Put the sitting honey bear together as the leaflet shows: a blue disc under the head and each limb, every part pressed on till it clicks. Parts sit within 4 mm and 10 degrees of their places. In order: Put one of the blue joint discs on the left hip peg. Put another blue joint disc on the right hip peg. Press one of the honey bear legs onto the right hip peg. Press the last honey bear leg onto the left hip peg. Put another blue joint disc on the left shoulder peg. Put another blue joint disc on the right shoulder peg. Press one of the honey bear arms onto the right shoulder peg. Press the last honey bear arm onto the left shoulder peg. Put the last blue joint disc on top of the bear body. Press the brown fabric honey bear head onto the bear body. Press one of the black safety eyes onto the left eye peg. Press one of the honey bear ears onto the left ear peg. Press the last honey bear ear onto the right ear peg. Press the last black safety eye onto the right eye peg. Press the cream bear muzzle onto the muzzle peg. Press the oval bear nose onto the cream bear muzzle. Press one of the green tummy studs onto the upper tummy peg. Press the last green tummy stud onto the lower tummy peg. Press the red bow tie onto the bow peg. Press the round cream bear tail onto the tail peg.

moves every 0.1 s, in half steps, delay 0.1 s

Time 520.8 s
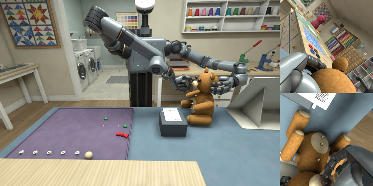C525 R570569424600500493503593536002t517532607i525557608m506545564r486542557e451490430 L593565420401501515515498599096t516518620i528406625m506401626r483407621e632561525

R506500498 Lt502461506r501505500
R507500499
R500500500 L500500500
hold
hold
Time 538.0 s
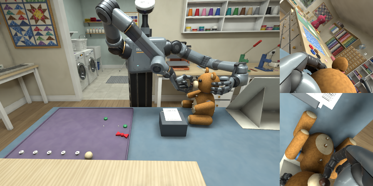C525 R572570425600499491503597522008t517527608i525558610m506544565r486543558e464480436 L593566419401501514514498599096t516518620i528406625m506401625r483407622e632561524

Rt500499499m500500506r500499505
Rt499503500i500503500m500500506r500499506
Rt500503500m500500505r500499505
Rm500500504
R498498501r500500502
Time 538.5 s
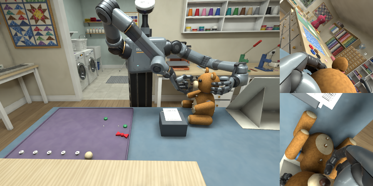C525 R572570425600499491503597522014t517525608i526567609m506544572r487541564e464480436 L593566419401501514514498599096t516518620i528406625m506401625r483407622e632561524

R488500502r500500501
R476500502m500500501
R472500501
R474500501
R486500502
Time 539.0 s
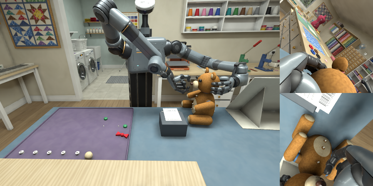C525 R568570426600499491503597522013t517526608i526567609m506544575r487540566e460479436 L593566419401501515515498599096t516518620i528406625m506401625r483407622e632561524

Lt501465506m500516500r501506500
hold
hold
Rt500503500i500497500
Rt500505500i500495500
Ri500495500
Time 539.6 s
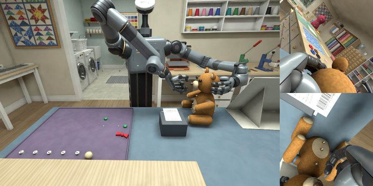C525 R566570426600499491503597522012t517526608i526566609m506544575r487540566e458479436 L593566419401501515515498599096t516518620i528406625m506401625r483407621e632561524

Ri500495500
Ri500495500
Rt500501500i500495500
Rt500502500i500494500
Rt500503500i500494500
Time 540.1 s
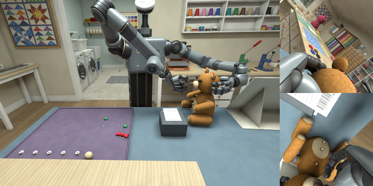C525 R566570426600499491503597522004t517531608i525559609m506544575r487540566e458479436 L593566419401501515515498599096t517518620i528406625m506401625r483407621e632561524

Rt500504500i500494500
Rt500504500
Rt500504500
Rt500504500
Rt500505500
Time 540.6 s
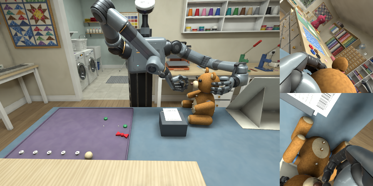C525 R566570426600499491503597522000t518536608i524551609m506544575r487540566e458479436 L593566419401501515515498599096t517518620i528406625m506401625r483407621e632561524

Rt500505500
Rt500502499i500497498
Rt501505497i500494496m500500497r500500497
Rt501502498i500497498
Rm500500497r500500497
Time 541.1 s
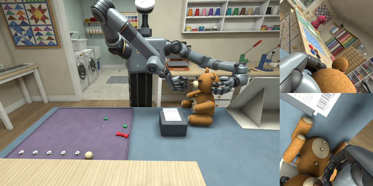C525 R566570426600499491503597522000t517540607i524550609m506544573r487540565e458479436 L593566419401501515515498599096t517518620i528406625m506401625r483407621e632561524

Rm500500497r500500497
Rm500500497r500501498
Rt500502499r500501498
hold
Rt500501499
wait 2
R502500499
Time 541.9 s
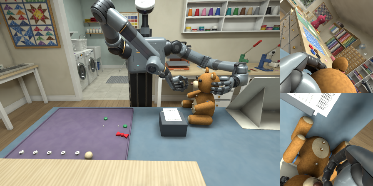C525 R566570426600499491503597522000t517539607i524550609m506544569r487541561e458479436 L593566419401501515515498599096t517518620i528406625m506401625r483407621e632561524

R506500498
R509500498
R510500499
R508500501
R507498499
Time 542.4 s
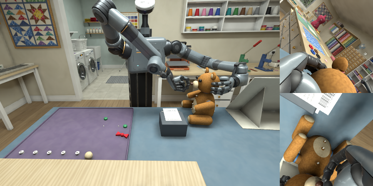C525 R568570426600499491503597522000t517539607i524550609m506544569r487541561e460480436 L593566419401501515515498599096t517518620i528406625m506401625r483407621e632561524

R507498499
R507500499
R500500500t502507497i500494496r500500501
Rt504517491i499485489
Rt506525483i499478480m500500498r500500499
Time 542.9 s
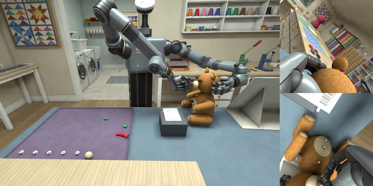C525 R569569425600499491503597522000t517540607i524549608m506544569r487541561e461480436 L593566419401501515515498599096t517518620i528406625m506401625r483407621e632561524

Rt506525483i498478480m500500497r500500497 Lr501505500
Rt506520487i499482485m500500497
Rt504499502i500502501m500500499
Rt503491507i501511508m500500503r500500503
Rt503491506m500500506r500499505
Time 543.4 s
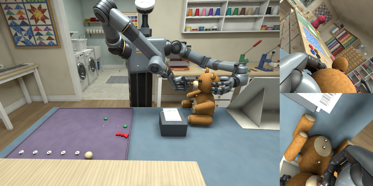C525 R569570425600499491503597522000t514549603i524543604m506544566r487541559e461480436 L593566419401501515515498599096t517518620i528406625m506401625r483407621e632561524

R507500499t503493504i501508504m500500506r500499506
R517500499t502493503m500500505
R524500498r500500503
R527498498 Lr501504500
R520496499t503494504
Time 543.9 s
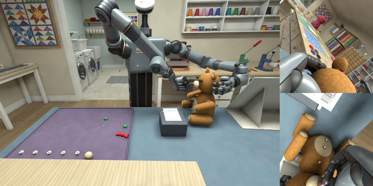C525 R571570425600499491503597523000t513548603i524544604m506544573r487540566e463480436 L594565419401501514514498599096t517518620i528406625m506401625r483407621e632561524

Rm500500502
hold
R514496498i500507505
R517496499t504495505i501506505
hold
Lr501503501
hold
R502500499500500500500 Lr501505501
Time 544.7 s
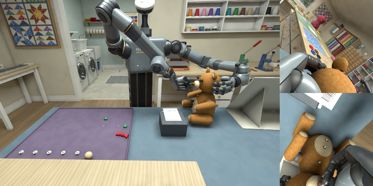C525 R572570425600499491503597523000t514548603i524544604m506543574r487540566e464480436 L595565419401501515514498599096t517518620i528406625m506401625r483407621e632561524

R499500498 Lr501507500
R500498500499498498500
R493496501
R483496501 Lr501505500
R477500501
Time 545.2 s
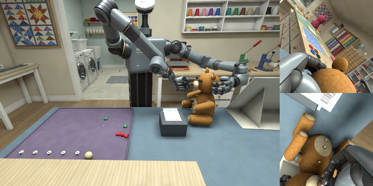C525 R570570425600499491503597522000t514548604i524545606m506543574r487540566e461480436 L593565419401501515515498599096t517518620i528406625m506401625r483407621e632561524

R479500502
R486500502
hold
hold
hold
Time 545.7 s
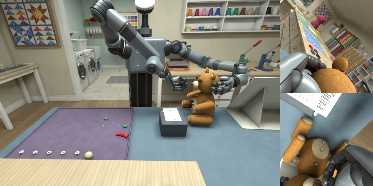C525 R566570426600499491503597522000t514548605i524545606m506543575r487540566e457480436 L593565419401501515515498599096t517518620i528406625m506401625r483407621e632561524

hold
Rt503493503i501506503
Rt502493503
Ri501507503
Rt502492503
Ri501508503
Rt501492502
Rt501491503i501508504
Ri501509504
Rt500491503
Rt500491503
Rt500491503i501509504
R496500498498500501500t501499500i500500499m500500499 Lt500474506i498523500m500512500r501503500
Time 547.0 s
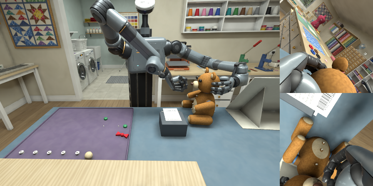C525 R566570426600499491503597522000t513542605i524552609m506543575r487540566e457480436 L593565419401501515515498599096t517518620i528406625m506401625r483407621e632561524

R472500495492494506500t501497501i500503500m500500499 Lt500491503i499508501m500504500r500501500
R445504491486486514500t501488502i501512500 Lt500501500i500499500m500499500r500499500
R419508482477474525500t502481503i502518501m500500501 Lt500501499i500499500m500499500r500499500
R406512472469466532500t502484500i502515500 Lt500502498i500499500m500499500r500498500
R399516465464462535500 Lt499503498i500499500m500498500r500498500
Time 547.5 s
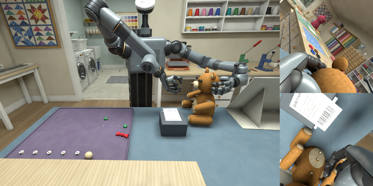C525 R555571424600510502490599511009t515529608i526565610m506543574r487540566e448479438 L593566419401501515515498599096t517520619i528403625m506398625r483406621e632561524

R402520462464462538500t501497499i500502500 L504500499t500505497i500496500m500492499r499493500
R405522462463462540500 L526498496t500508496i502483493m500486494r498483496e494516492
R410524461461462538500t501500500 L547496494502498499500t500510493i502478489m500484491r498476490e488526486
R411524460461462538500i500499499 L551484496511492491500t500509493i502481489m500486491r498482492e494510500
R412526462463462540500t501501500e496484517 L544470499521484482500t500503496m500491493r499488493e508482519
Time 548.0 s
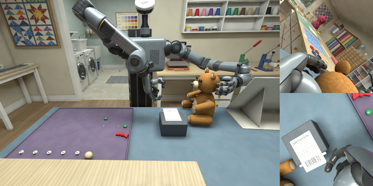C525 R527578415584548526461587469021t516520607i526572610m506544575r487540566e433478444 L599565418401501514514497599096t517529614i530388620m506385620r482389617e630564523

R414528463463460540500e481502508 L525462505530476474500t500499500e523442543
R415530465461460538500e469520500 L505460509537472469500t500497502i500498498
R416534463461462538500e459534495 L492462509540470466500t500498502i500499499m500499500r500499499
R419538464461462538500e454546492 L489464509540468466500
R423544465461462538500e451556489 L490468506540468466500
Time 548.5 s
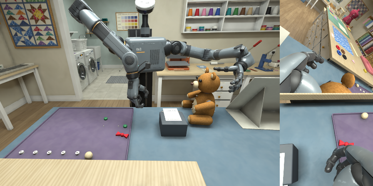C525 R503587405549582529455552428020t517521607i526571609m506544575r487540566e426480446 L605557419403525495487468594096t517531611i531377612m506376613r480377611e636545534

R429546469461462538500e453564488 L488470508541470465500
R437552472463462537500e459568485 L487472506541470465500
R444556477466464534500e466570484 L485474504540470466500
R462554483472474526500e480562483 L488476505540470466500
R478548490480482517500e491550484 L488478505540468466500
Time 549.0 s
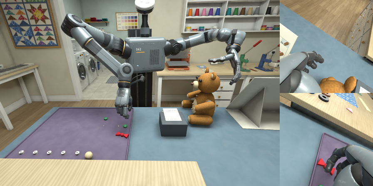C525 R482600397509599508475510404020t517521607i526571609m506544575r487540566e415497443 L602550421421559485448447567096t517530612i531377612m506376614r480377610e633511536

R492528496491490508500e497528490 L488480505538468465500
R497510500 L488482505540470464500
L485488504540470466500
L483494501537472469500e433424431
L486502499529478475500e453458438
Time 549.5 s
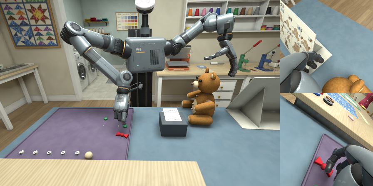C525 R479607395500600500483500402020t517521607i526571609m506544575r487540566e414504441 L600546422449586493416452527096t517530612i531377612m506376614r480377610e620485522

L490510501520484483500e472482455
L496508501511492491500e488496476
hold
hold
hold
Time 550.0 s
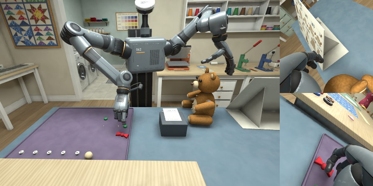C525 R479607395500600500482500402020t517521607i526571609m506544575r487540566e414504441 L598548422462593502408462508096t517530612i531377612m506376614r480377610e612479512

R494520500e498516494 L496518498e508508494
R490538501e495534491 L493538495e514516486
R492544499498500501500e495540488 L489550493500502500500e517524483
R497542500e498540488 L488554495e519528482
R500532500e498532491 L487548498e515524484
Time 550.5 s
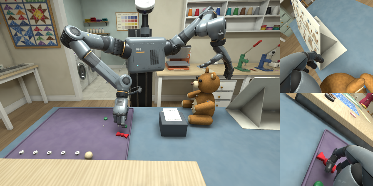C525 R478614395500600500482500402020t517521607i526571609m506544575r487540566e413509439 L596555422462593503408462509096t517530612i531377612m506376614r480377610e615482510

R498520501e497522497 L487540500e507514486
R498510501e499510498 L486534502
Re502504499 L487528500
L493518501
hold
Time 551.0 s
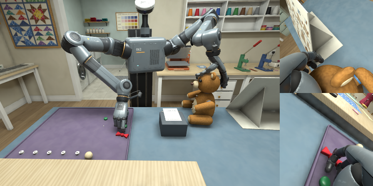C525 R477619395500600499482499402020t517521607i526571609m506544575r487540566e413514438 L593566421462593503408462509096t517531612i531377612m506376614r480377610e616485506

hold
L500502500
Rt500502500i500498500
Rt500504500i500495500
Lt500498501
Rt500503500i500495500
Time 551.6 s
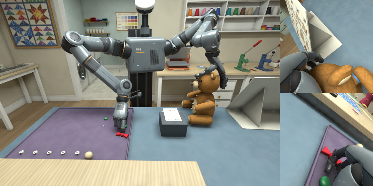C525 R477619395500600499482499402016t518523607i526568609m506544575r487540566e413514438 L592566421462593502408462509096t517532611i531377612m506376614r480377610e616485506

Rt500502500i500495500
R502502499t500502500
Rt500503500i500495500 Lt500498502
R500502500t500503500i500496500
Rt500501500i500500501
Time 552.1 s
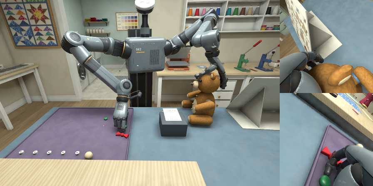C525 R477619395500600499482499402009t518527607i525562609m506544575r487540566e413514438 L592566421462593502408462509096t517531612i531377612m506376614r480377610e616485506

Rt500503499i500497498m500500499r500500499
Rt501507498i500494497m500500497r500500497
Rt501509497i499491495
Rm500500497r500500497
Rt501510497i499490495m500500497r500500497 Lt500499500
R500502500t501506498i499493497m500500497
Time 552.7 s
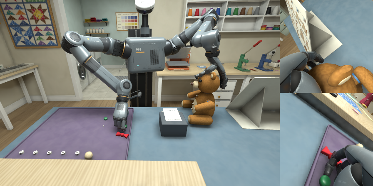C525 R477619395500600499482499402007t517529607i525561608m506544572r487540563e413514438 L592566421462593502408462509096t517531613i531377612m506376614r480377610e616485506

Rt501505499i499494498m500500497r500500497
Rt501506498i499493497m500500497 Lt500498501
Rt501507498i499491496m500500497r500501497
Rt502508498i499490496m500500497
Rt502509497i499489495m500500497r500501498 Lt500498501
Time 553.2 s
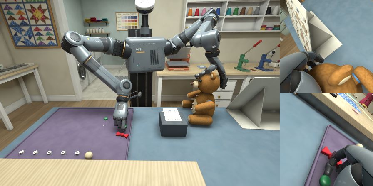C525 R477619395500600499482499402006t517529607i525561608m506544567r487541559e413514438 L592566422462593502408462509096t517531612i531377612m506376614r480377610e616485506

Rr500501498
Ri499490495m500501498
Rr500501499
hold
hold
R500476500503502500500e483498514 Lt500499500i499505504m500506504r501505504
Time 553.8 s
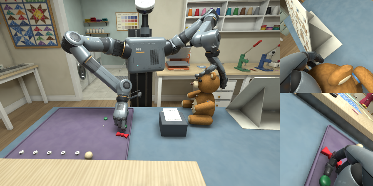C525 R477619395500600499482499402007t517529607i525561609m506545563r486543556e413514438 L592566422462593502408462509096t517531612i531377612m506376614r480377610e616485506

R503446500504504499500e477488525 Li499510508m500511508r501511508
R510414502508510494500t502506498i499493496e476466534 Lt500499500i499512508m500512508r501512508
R518394506514518488500t502505499i499494497e480452535 Lt500499501i499513508m500512507r501513507
R533394514524528482500t502506498i499492496e497452524 Li498514506m500513504r501513504
R549406521533538477500t502507497e512454508 Li499507502m500512502r501511502
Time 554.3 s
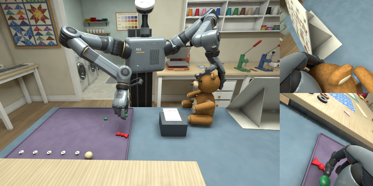C525 R480599397507599507472509404007t517529607i525561609m506545563r486543556e408508445 L592566421462593502408462509096t517532611i530390622m506391623r482391620e616485506

R562426526536542475500t502509496i499491495 Li500500499m500505501r501510501
R568446531538544473500t502510496i499490495 Lt500483510i500508503m500502501r500501500
R573462533538546470500 Lt499465515i499519505m500508501r500498500
R574474534538544470500 Lt499452514i498531505m500515501
R577486535539544472500 Lt500459510i498533505m500516501
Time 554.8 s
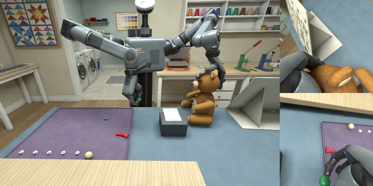C525 R499582405540587529445548432007t517529607i525561609m506545563r486543556e413500444 L593566421462593502408462509096t516521618i529394623m506395625r483399621e616485506

R581496534539546472500e535496473 L498504501501500502500t502455507i497539501m500526499r500503500
R585504535538546470500e536494475 L498504501t504451505i497538501r501509500
R586510537536544472500e536500475
R588516538536544472500e534512472
R590522539538546470500e534522469 Li497539501m500528499r500507501
